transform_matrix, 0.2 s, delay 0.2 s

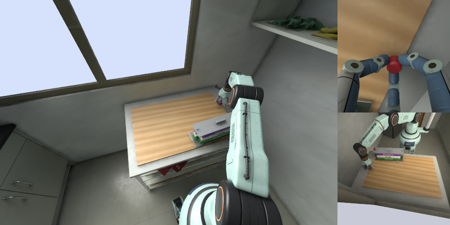R 557 -439 877, 7 -6 -100, -19 -98 4, 18, tips 0 -16 147, 15 8 146, -16 10 146. Base. Camera 44 185 1552, 62 -21 -76, -32 -95 0
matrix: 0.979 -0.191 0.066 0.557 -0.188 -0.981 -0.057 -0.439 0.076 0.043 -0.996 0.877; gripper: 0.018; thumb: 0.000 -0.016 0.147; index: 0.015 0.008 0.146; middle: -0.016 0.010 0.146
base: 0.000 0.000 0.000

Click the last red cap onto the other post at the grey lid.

matrix: 0.906 -0.422 0.042 0.510 -0.420 -0.906 -0.051 -0.365 0.060 0.028 -0.998 0.914; gripper: 0.003; thumb: 0.000 -0.007 0.143; index: 0.005 0.002 0.141; middle: -0.005 0.004 0.141
